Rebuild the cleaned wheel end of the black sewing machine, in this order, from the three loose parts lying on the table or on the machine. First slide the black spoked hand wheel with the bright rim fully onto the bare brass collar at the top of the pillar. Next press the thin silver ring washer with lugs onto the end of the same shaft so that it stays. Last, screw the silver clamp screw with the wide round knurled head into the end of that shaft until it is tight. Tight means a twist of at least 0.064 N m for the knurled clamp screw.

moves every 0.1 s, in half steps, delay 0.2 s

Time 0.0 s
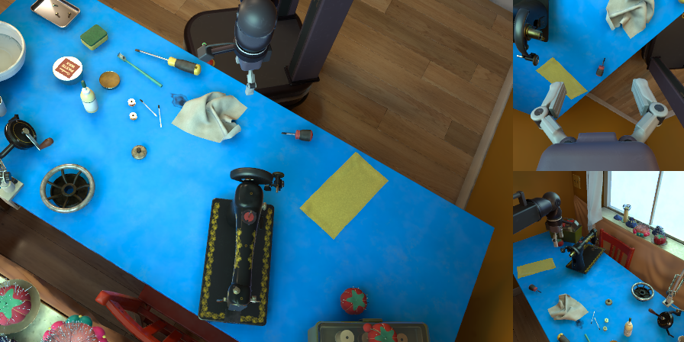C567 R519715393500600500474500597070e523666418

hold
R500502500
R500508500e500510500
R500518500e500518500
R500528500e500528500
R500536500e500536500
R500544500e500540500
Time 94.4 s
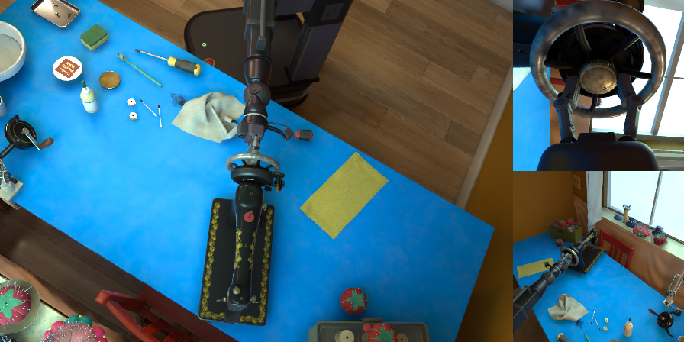C567 R530766363493501400516401497040e535765437

R502498500498500498500
R498502500
R498502502
R500500516
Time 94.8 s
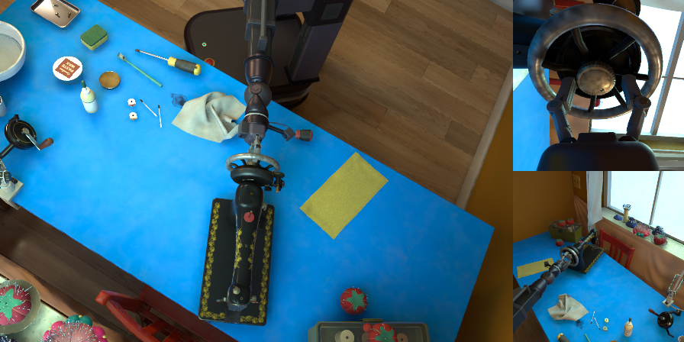C567 R531765363493501400516401498050e535765437

R502500533500500500519
R504498559
R506500577
R506500575
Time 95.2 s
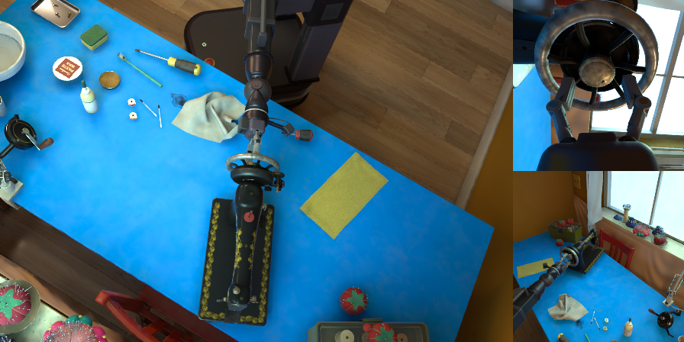C567 R531765368493501400516401498054e535765440

R504500559
R504500533
hold
hold
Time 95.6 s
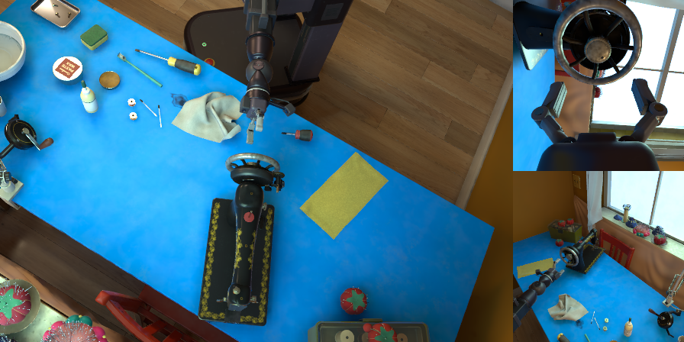C567 R532765383493501400516401498069e536765456

hold
hold
hold
hold
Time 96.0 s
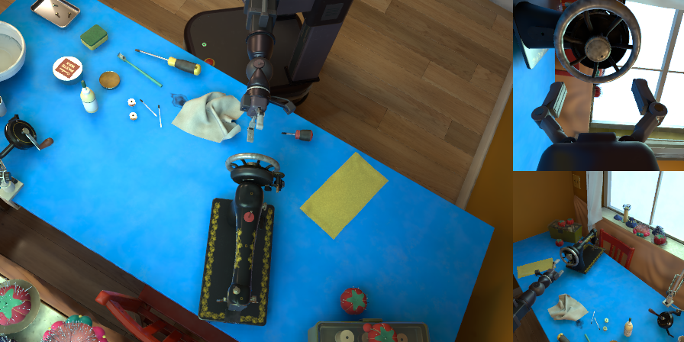C567 R532765383493501400516401498069e536765457

hold
hold
hold
hold
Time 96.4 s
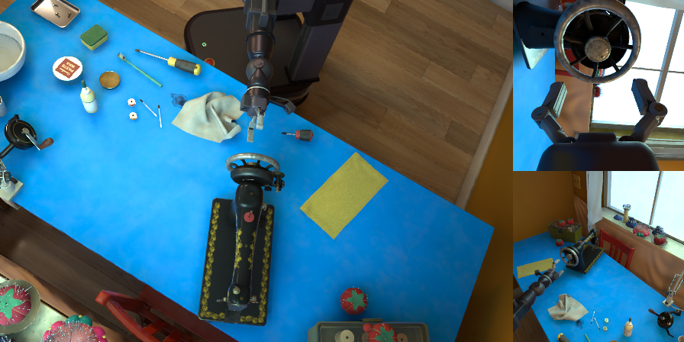C567 R532765383493501400516401498069e537765457

hold
hold
hold
hold
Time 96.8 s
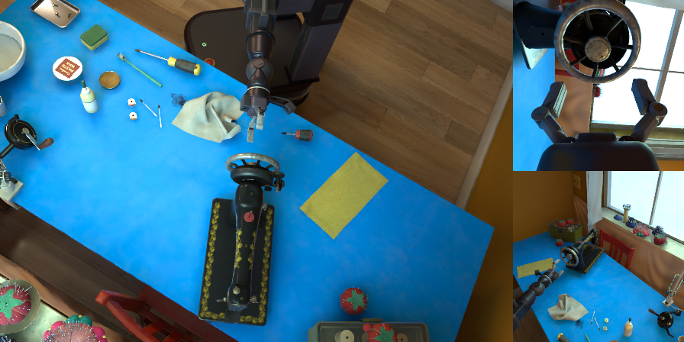C567 R532765383493501400516401498069e537765457

done
